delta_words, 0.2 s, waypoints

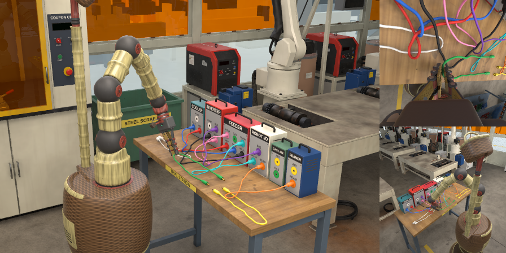R -68 905 2160, 33 90 -29, 64 -44 -63, 5. Base. Camera 958, 0 34 94, 100 -1 0

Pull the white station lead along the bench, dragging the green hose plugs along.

R right 0 tipaway 0 open 24 B500500500
